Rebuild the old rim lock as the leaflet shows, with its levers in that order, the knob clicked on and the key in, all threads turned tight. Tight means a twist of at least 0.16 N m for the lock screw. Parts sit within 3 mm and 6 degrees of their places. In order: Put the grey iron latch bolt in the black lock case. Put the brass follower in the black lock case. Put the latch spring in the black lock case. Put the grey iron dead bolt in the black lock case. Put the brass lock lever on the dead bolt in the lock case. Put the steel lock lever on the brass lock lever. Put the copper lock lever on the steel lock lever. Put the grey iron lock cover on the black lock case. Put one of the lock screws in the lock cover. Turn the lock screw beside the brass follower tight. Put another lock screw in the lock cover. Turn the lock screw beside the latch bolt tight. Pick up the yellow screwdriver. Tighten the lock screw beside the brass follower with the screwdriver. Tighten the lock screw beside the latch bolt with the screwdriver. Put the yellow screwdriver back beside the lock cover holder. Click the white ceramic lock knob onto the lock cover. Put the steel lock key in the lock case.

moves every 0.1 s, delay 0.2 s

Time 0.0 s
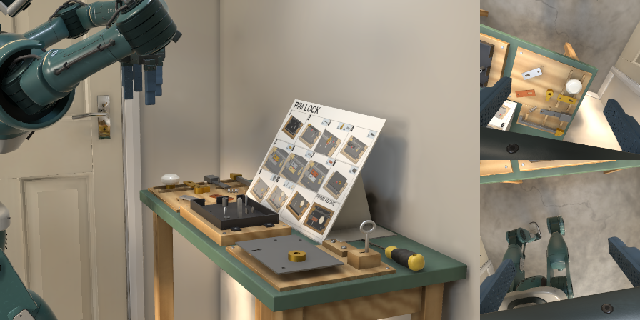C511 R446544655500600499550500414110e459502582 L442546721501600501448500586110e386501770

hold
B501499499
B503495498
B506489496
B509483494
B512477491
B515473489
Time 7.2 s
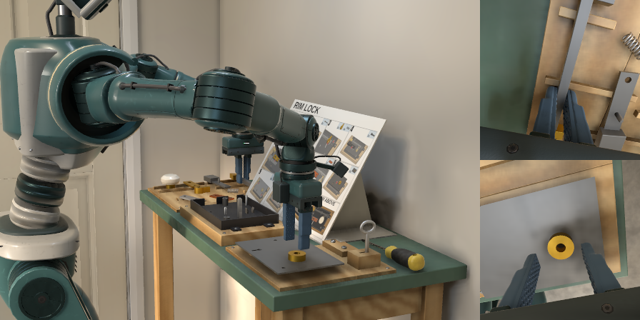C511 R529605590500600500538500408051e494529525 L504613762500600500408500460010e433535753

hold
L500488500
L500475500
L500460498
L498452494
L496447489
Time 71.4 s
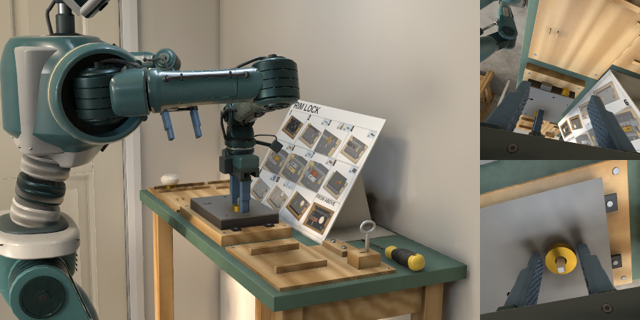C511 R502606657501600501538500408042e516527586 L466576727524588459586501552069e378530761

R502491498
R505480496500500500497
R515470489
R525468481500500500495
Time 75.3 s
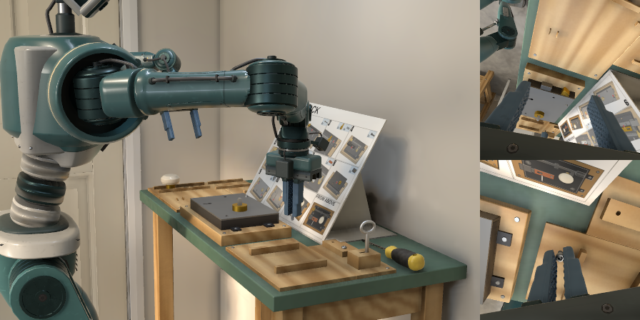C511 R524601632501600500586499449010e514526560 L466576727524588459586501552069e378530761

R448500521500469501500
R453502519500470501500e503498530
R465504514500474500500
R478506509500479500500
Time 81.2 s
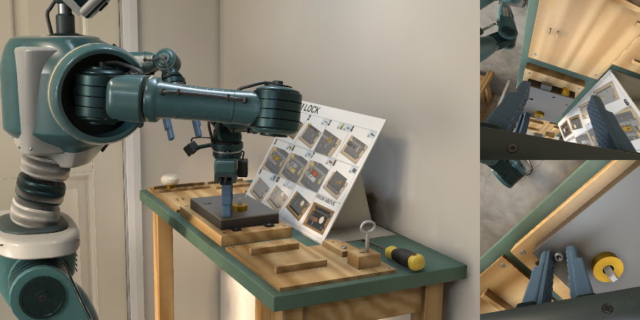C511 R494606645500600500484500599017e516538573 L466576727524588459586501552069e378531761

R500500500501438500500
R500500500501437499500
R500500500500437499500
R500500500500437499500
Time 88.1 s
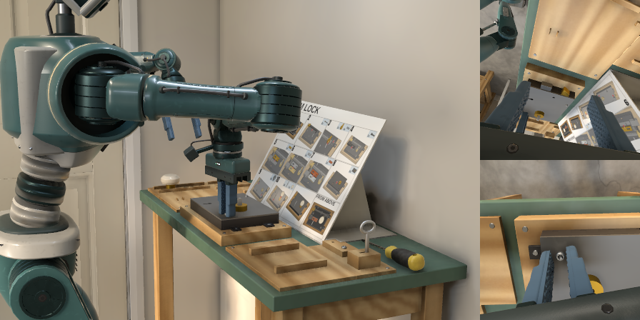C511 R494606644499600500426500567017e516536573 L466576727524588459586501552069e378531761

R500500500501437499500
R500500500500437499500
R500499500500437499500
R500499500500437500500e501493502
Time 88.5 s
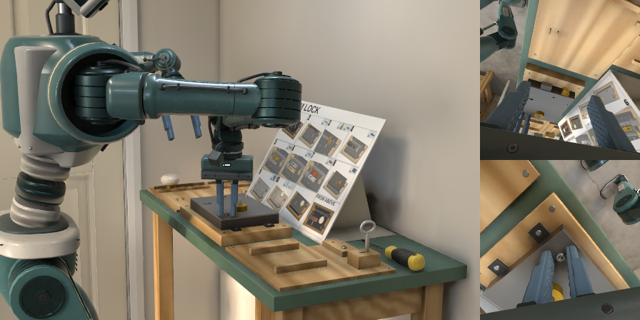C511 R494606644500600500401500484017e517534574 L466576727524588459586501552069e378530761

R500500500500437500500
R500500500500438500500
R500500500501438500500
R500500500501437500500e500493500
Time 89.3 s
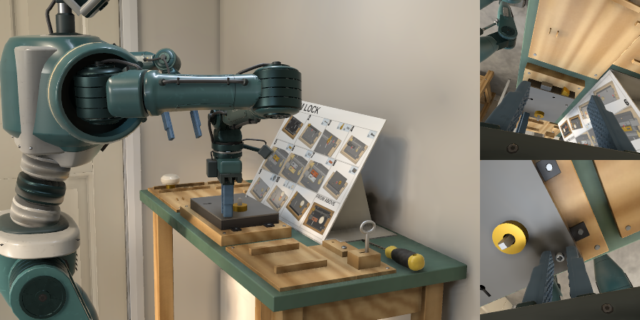C511 R494606645500600500537500407017e517530575 L466576727524588459586501552069e378530761

R500500500500437500500
R500500500500437500500e500495501
R500500500501441499500
R500500500501461499500
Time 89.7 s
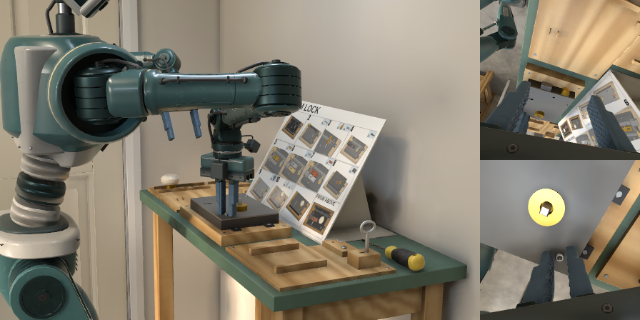C511 R495606645500600500596500471017e517528575 L466576727524588459586501552069e378530761

R500500500500485500500
hold
hold
R500500500500500500483
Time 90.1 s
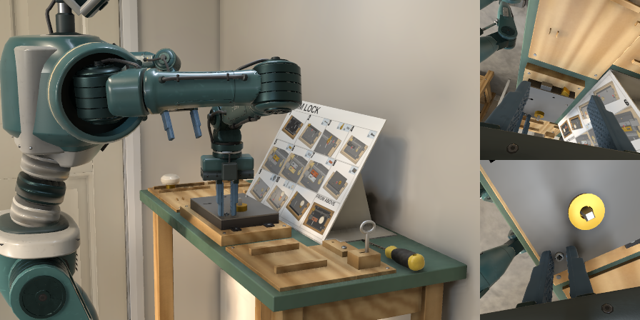C511 R495606644500600500599500516017e517528575 L466576727524588459586501552069e378530761

hold
hold
hold
R500500500500505500500
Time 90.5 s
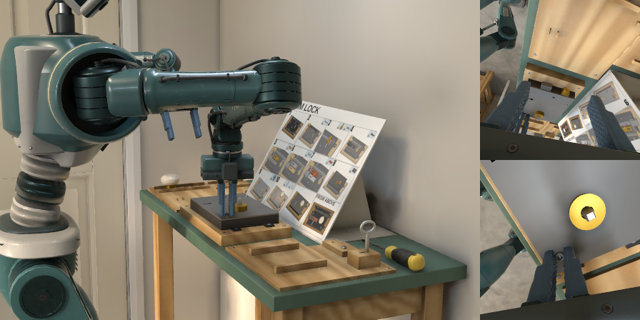C511 R494606644500600500599500516010e517528575 L466576727524588459586501552069e378530761

R500500500500525500500
R500500500500548500500
R500500500500560500500e500500500
R501500500500562501500
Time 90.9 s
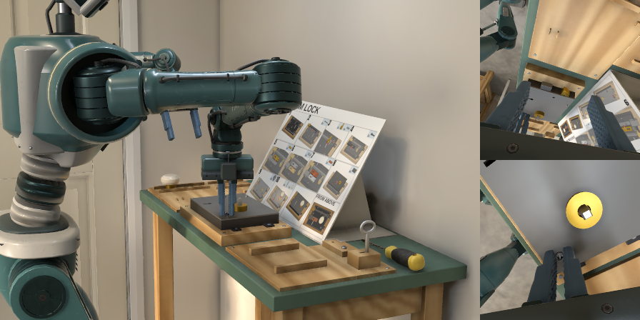C511 R494606644500600500600500493010e517529575 L466576727524588459586501552069e378530761

R501500500500563501500
R501500500499563501500
R501500500499562500500
R501500500500562500500e500501499
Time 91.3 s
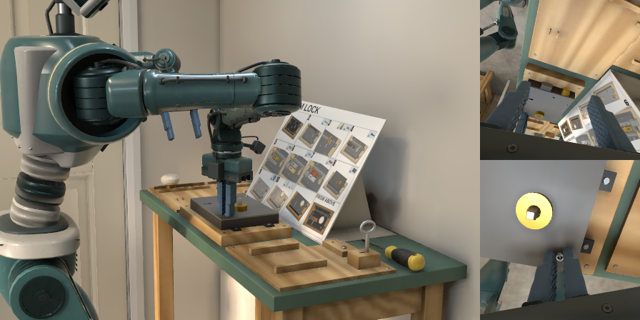C511 R494606644500600500557500418010e517530575 L466576727524588459586501552069e378530761

R501500500500563500500
R501500500500564500500
R501500500500563500500
R501500500500563501500
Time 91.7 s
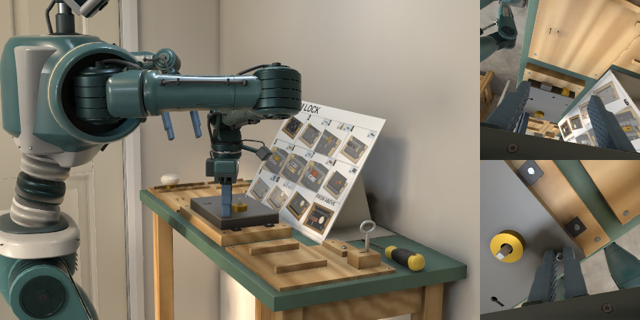C511 R494606645500600500472500404010e517531575 L466576727524588459586500552069e378530761

R501500500500563501500e500502498
R501500500499564501500
R501500500499563500500
R501500500499562500500
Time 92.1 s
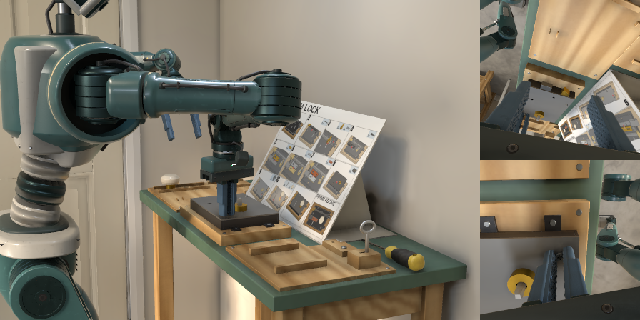C511 R494606645499600500407500463010e517533574 L466576727524588459586501552069e378530761

R501500500500563500500
R501500500500563500500e500503498
R501500500500563500500
R501500500500563501500
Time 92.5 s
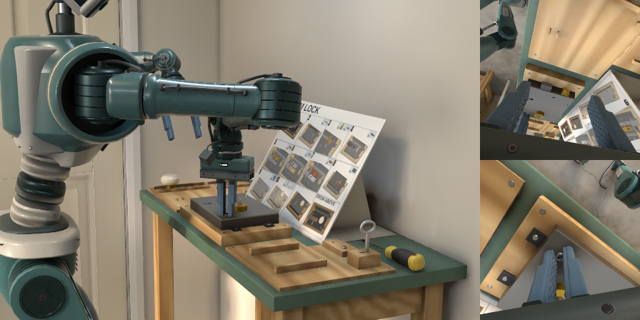C511 R494606645500600500413500549010e516536573 L466576727524588459586501552069e378530761

R501500500500563501500
R501500500500563500500e500503498
R501500500499563500500
R501500500499562501500
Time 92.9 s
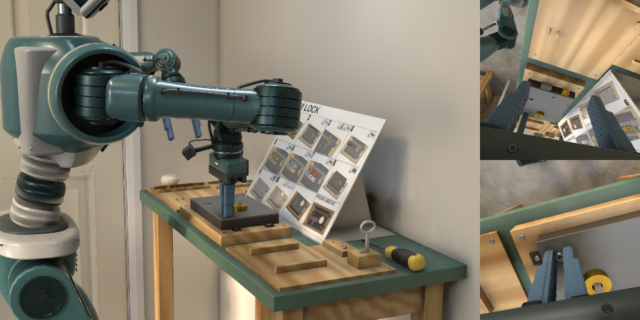C511 R494606645500600501485499599010e516538572 L466576727524588459586501552069e378530761

R501500500500562501500
R501500500500559500510
R501500500500539500507e500501499
R501500500500515500500
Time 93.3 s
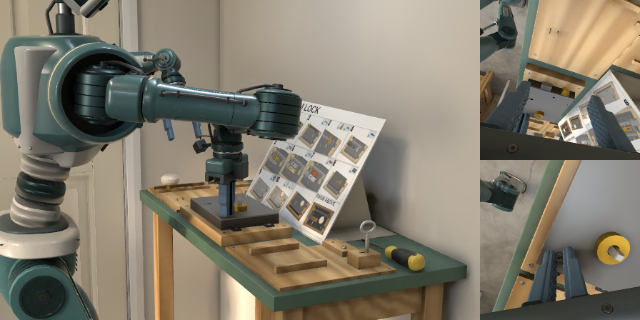C511 R494606645500600501567500574010e516541572 L466576727524588459586501552069e378530761

hold
R499500500500496500500
R499500500500475500500
R500500500500452500500
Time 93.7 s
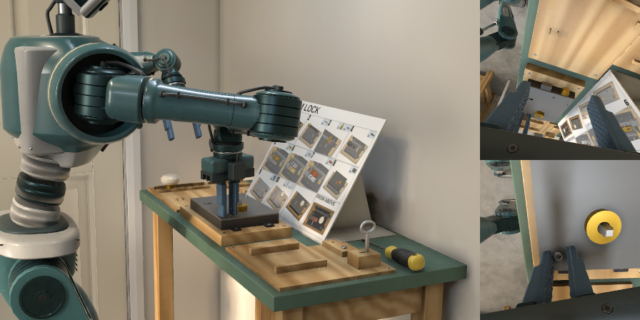C511 R495606645500600501582499557017e516540572 L466576727524588459586501552069e378530761

R500500500500440499500
R500500500500437499500
R499500500500437499500e501492502
R500500500500437500500
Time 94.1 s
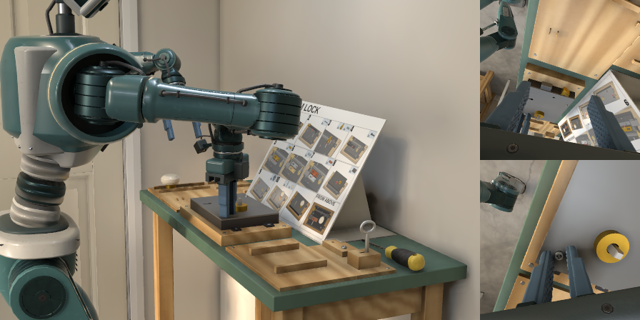C511 R494606644500600500529500596017e516539572 L466576727524588459586501552069e378530761

R500499500500437500500
R500500500500438500500
R500500500501438499500e500494502
R500500500501437499500
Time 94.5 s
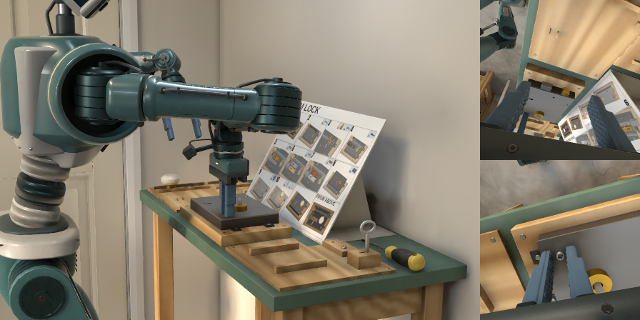C511 R494606644499600500443500582017e516536573 L466576727524588459586501552069e378531761

R500499500500437499500
R499500500500437500500
R500500500500437500500e500494503
R500500500500438500500
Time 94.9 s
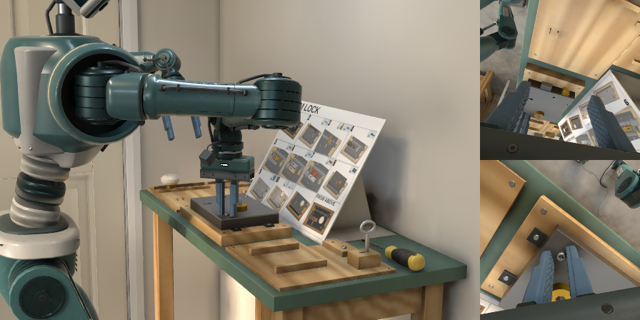C511 R494606644500600500400500507017e516534574 L466576727524588459586501552069e378531761

R500499500501437499500
R500500500501437500500
R500500500500437500500e500493502
R500500500500437499500
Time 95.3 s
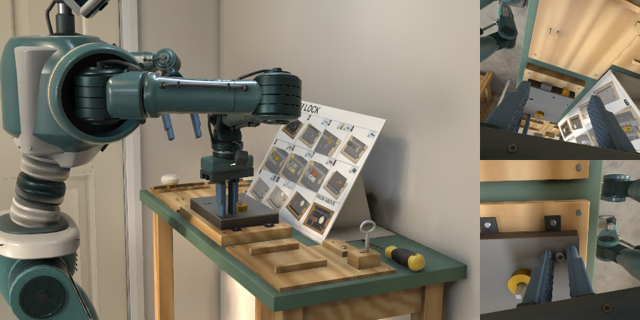C511 R494606644500600500433500426017e517532574 L466576727524588459586501552069e378530761

R500500500500438499500
R500500500500438500500
R500500500500437500500
R500500500501437500500e500493500
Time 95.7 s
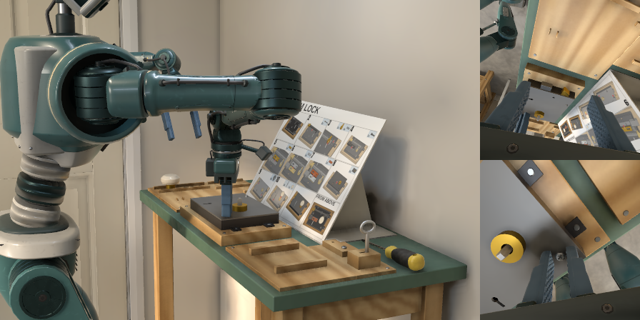C511 R494606644500600500515499401017e517530575 L466576727524588459586501552069e378530761

R500500500501437499500
R500499500500437499500
R499500500500438499500
R500500501500441500500
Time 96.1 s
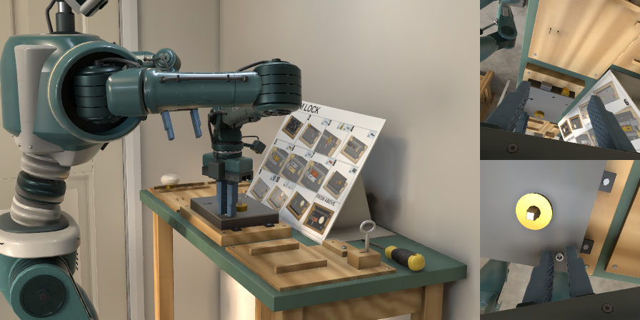C511 R495606644500600500587500451017e517528575 L466576727524588459586500552069e378530761

R500500500500461500500
hold
hold
hold
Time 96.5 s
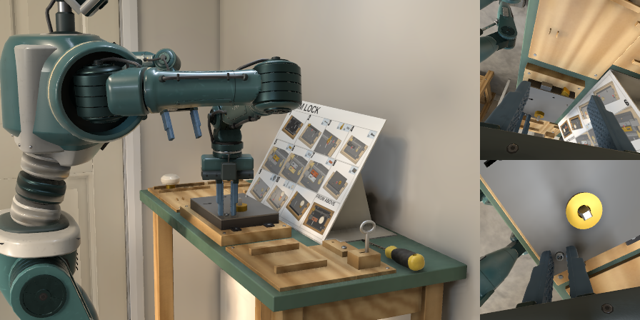C511 R494606644500600500599500516017e517528575 L466576727524588459586501552069e378530761

R500500500500500500483
hold
hold
hold
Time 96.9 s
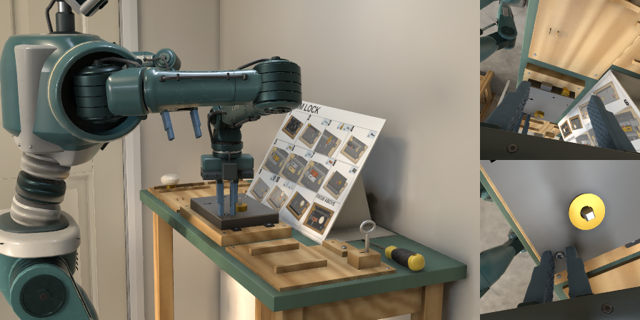C511 R494606644500600500599500516010e517528575 L466576727524588459586501552069e378530761

R500500500500514500500
R500500500500537500500
R500500500500555500500e500502499
R500500500500562501500
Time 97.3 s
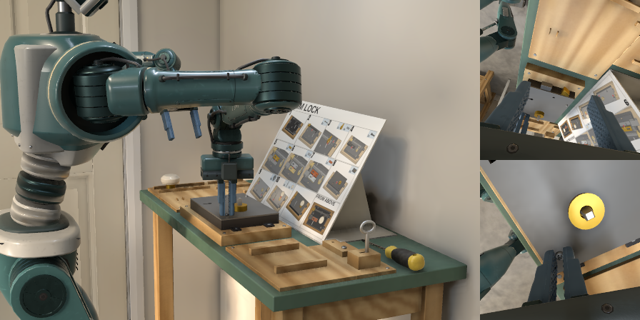C511 R494606644500600500600500502010e517528575 L466576727524588459586501552069e378530761

R501500500500563501500
R501500500500563501500e500502499
R501500500500563500500
R501500500499563500500
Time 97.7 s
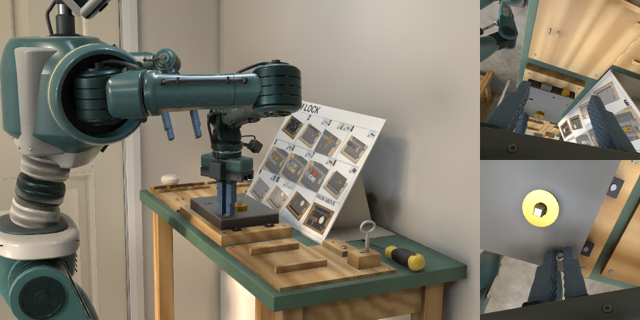C511 R494606644500600500566500425010e517530575 L466576727524588459586501552069e378531761

R501500500499563501500
R501500500500562501500e500503498
R501500500500563500500
R501500500500563500500
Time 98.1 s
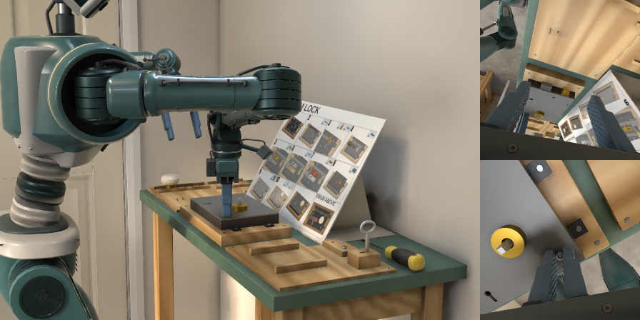C511 R494606645499600500472500404010e517531575 L466576727524588459586501552069e378530761

R501500500499563500500
R501500500499563500500e500504500
R501500500500563500500
R501500500500563500500e500502498
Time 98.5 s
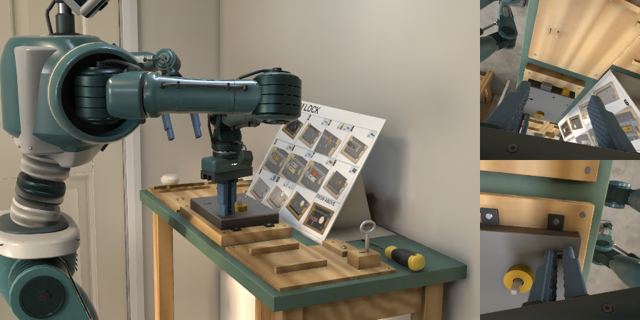C511 R494606645500600499407499463010e517533574 L466576727524588459586501552069e378530761

R501500500500563500500
R501500500500563501500
R501500500500563501500
R501500500500563500500e500504498
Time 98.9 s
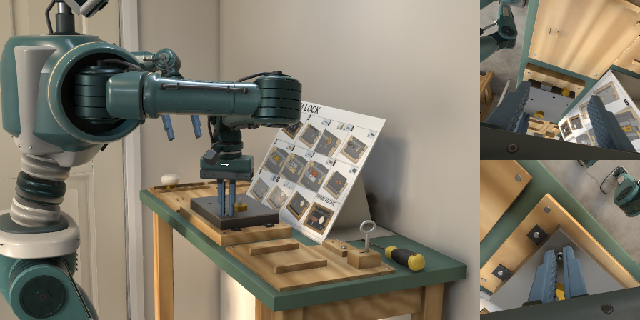C511 R494606645500600500408500539009e516535573 L466576727524588459586501552069e378530761

R501500500499563500500
R501500500499563500500
R501500500500563500500e500503498
R501500500500563500500
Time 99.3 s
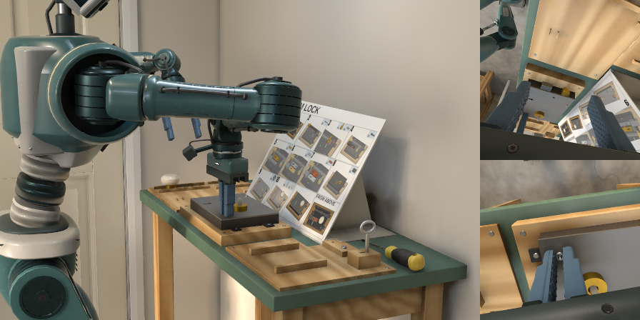C511 R494606645500600500474500596010e516538573 L466576727524588459586501552069e378531761

R501500500500562501500
R501500500500562501500
R501500500500550500500
R501500500499526500500
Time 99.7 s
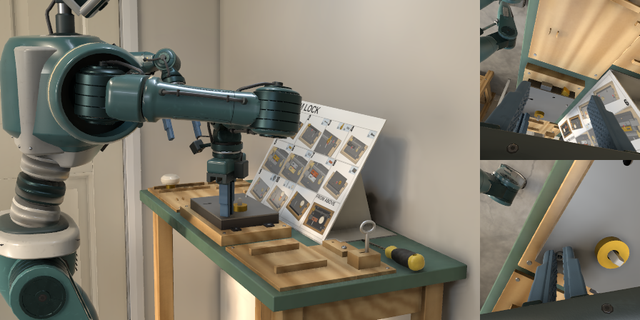C511 R494606645500600501559500581009e516540572 L466576727524588459586501552069e378530761

hold
hold
R501500500500500500510
R501500500500500500509
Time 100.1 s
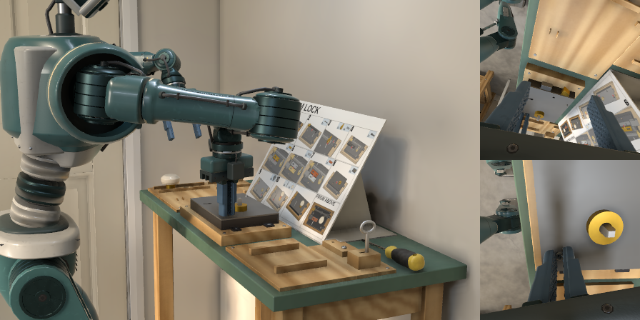C511 R494606645500600500583500556009e516541572 L466576727524588459586501552069e378530761

hold
hold
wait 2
R506494497500487500500
R513488493501474499500e500486489
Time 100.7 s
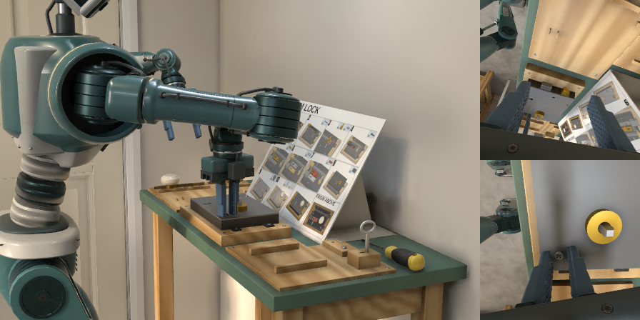C511 R494606644500600500583500556018e516541572 L466576727524588459586501552069e378530761

R523487488501466499500
R529490484500462500500
R535493481500460500500
R538495479500459500500
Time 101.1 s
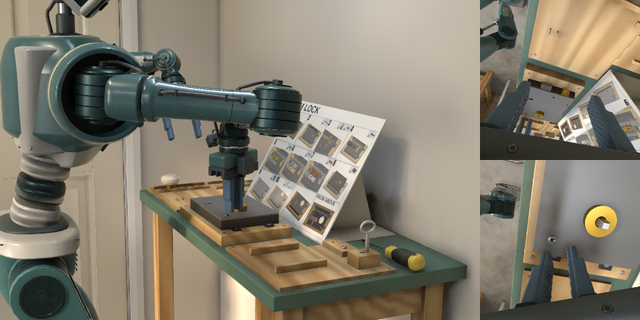C511 R501602641500600501557499582018e515536565 L466576727524588459586501552069e378530761

R539497478500460499500
R540498478500460499500
R542500478500459499500
R541501478500460499500
